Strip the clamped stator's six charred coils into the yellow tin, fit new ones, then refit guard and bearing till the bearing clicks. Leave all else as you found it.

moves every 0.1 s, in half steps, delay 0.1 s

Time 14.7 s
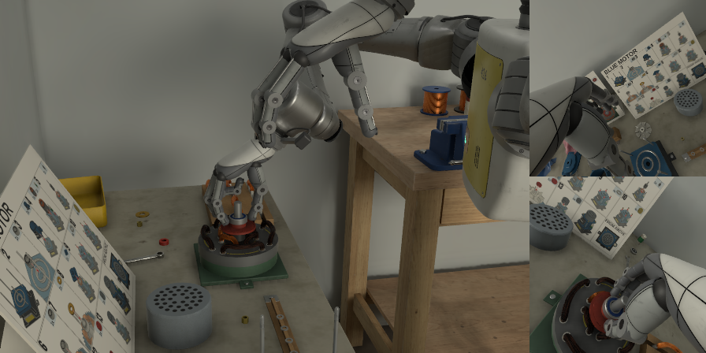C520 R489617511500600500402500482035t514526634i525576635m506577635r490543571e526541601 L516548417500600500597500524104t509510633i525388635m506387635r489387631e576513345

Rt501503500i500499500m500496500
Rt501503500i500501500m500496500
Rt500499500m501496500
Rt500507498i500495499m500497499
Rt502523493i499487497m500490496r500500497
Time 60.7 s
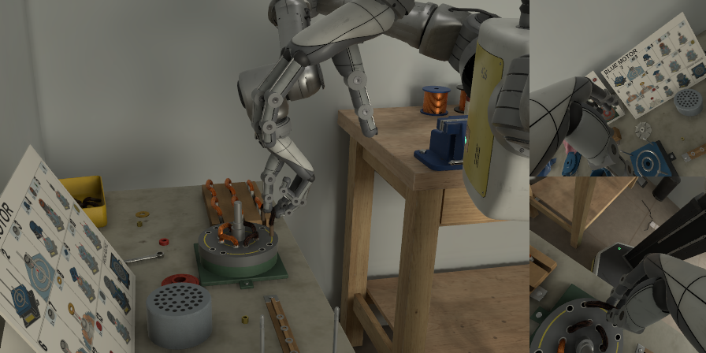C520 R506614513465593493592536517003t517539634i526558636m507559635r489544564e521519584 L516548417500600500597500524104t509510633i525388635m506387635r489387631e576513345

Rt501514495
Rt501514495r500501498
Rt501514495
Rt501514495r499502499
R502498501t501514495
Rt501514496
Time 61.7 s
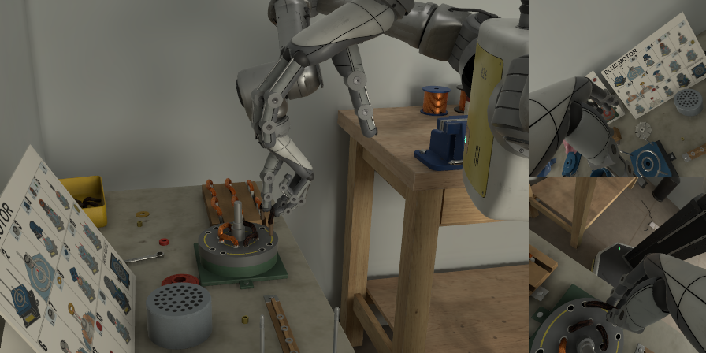C520 R506613514465593493592536517003t517539634i526558636m507559635r488547560e521519584 L516548417500600500597500524104t509510633i525388635m506387635r489387631e576513345

R502486501499502502500t500514495
R502464501496508502500t500514495
R499438504491516503500t500514495
R492418509487524506500t500514495e533458541
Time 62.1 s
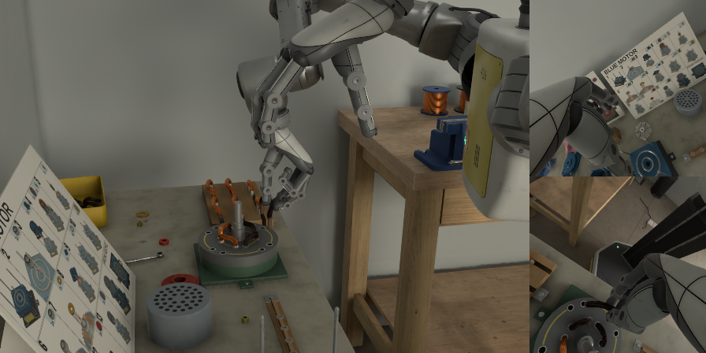C520 R506609514463593493592537513003t517539634i526558636m507559635r488547560e522517585 L515548417500600500597500524104t509510633i525388635m506387635r489387631e576513345

R466426519483530508500t500514495e536466547
R431458531482534510500t500514495e527494549
R408490542481534511500t500514495e518518545
R397502547482532512500t500514495e512526539
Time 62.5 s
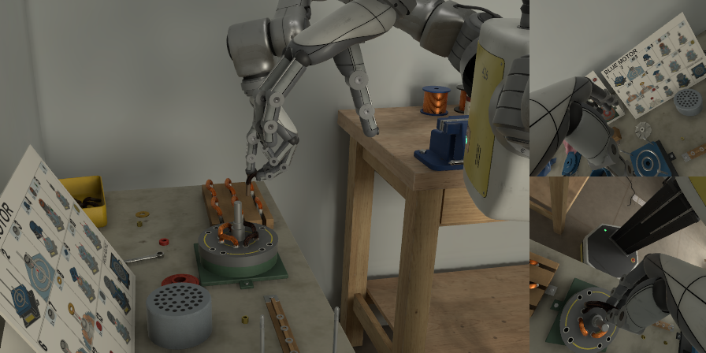C520 R495597518456589491590543488003t517539634i526558636m507559635r488547560e529511594 L516547417500600500597500524104t509510633i525388635m506387635r489387631e576513345

R397506547484532513500t500514495e510528533
R400512547486532515500t500514495e503532524
R401516545486532517500t500514495e501532517
R399518544488532518500t500514495e497534512
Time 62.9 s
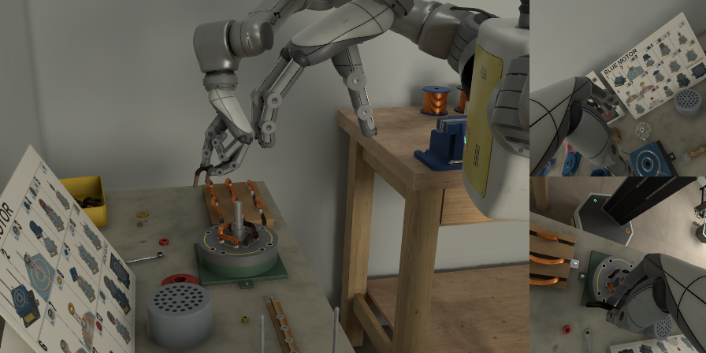C520 R473599528447584493580547463003t517539634i526558636m507559635r488547560e531517601 L516548417500600500597500524104t509510633i525388635m506387635r489387631e577513345

R398520546488532518500t500514495e493536507
R398522546488532518500t499514495e490534501
R399524544490532519500t499514495e489538498
R400522542491530521500t499514495e485538490
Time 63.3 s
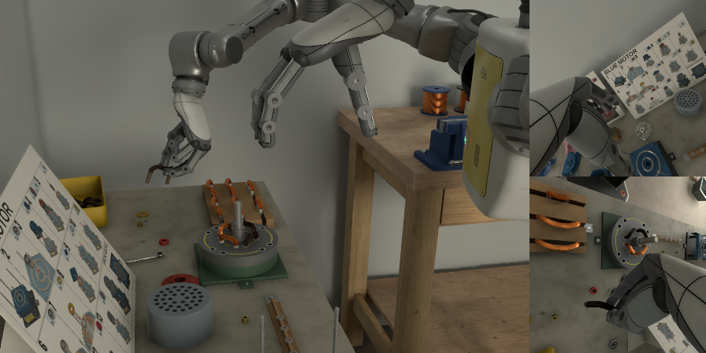C520 R451603538436577500563552442003t517539634i526558636m507559635r488547560e530523603 L515548417500600500597500524104t509510633i525388635m506387635r489387631e577513345

R400522542491532521500t499514495e482534483
R400522542491532521500t499514495e480540480
R399522544493532522500t499514495e477542473
R399522541495532523500t499514495e475542465
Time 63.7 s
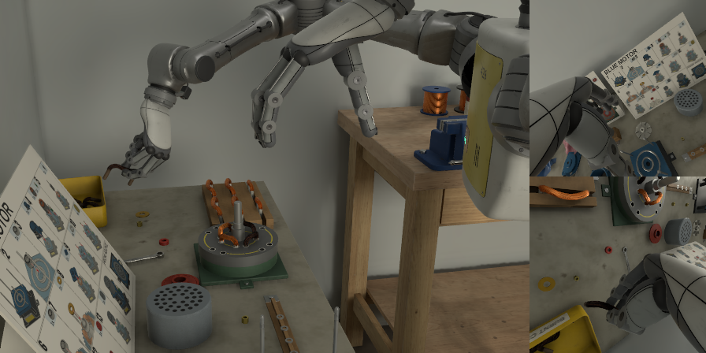C520 R429607547428569511541554426003t517539634i526558636m507559635r488547560e527531600 L516548417500600500597500524104t509510633i525388635m506387635r489387631e577513345

R399522541496532524500t499514495e469548456
R400522539497532522500t499514496e465554444
R404526537497532522500t499514496e469556434
R411532533499530523500t499514495e469562427 Le492504502
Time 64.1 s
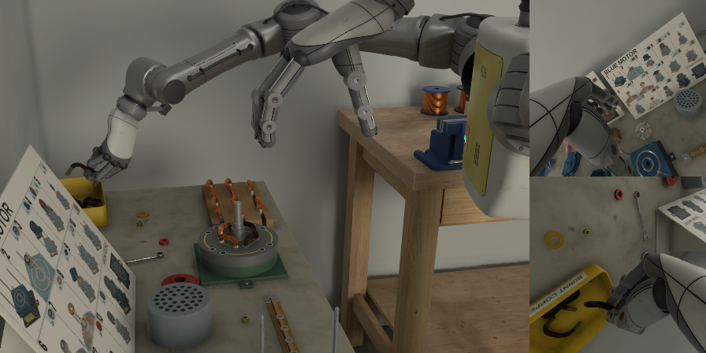C520 R407612557424559527515556418003t517539634i526558636m507559635r488547560e521540592 L516548417500600500597500524104t509510633i525388635m506387635r489387631e577512345

R436540525501524520500t499514495m500496498e476562434
R468548512501514513500t499514495e487552451
R491550503500506507500t499514495
R500542500t499514495
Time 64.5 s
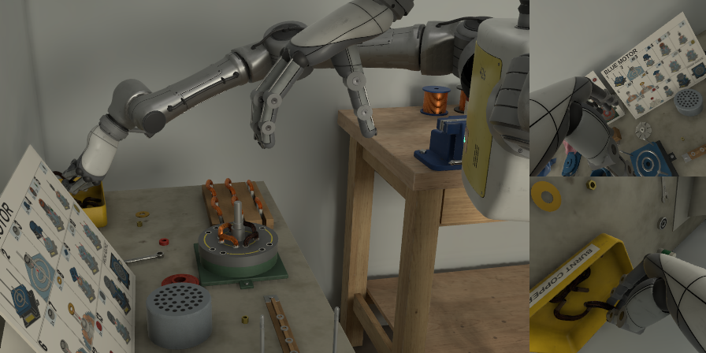C520 R396620562423551538497556417003t517539634i526558636m507559635r488547560e516551580 L515548417500600500597500524104t509510633i525388635m506387635r489387631e577513345

R506532499t499507498i499496499m499498499
R504516501t500499500i500499500m500499500
Ri500501500m500501500
hold
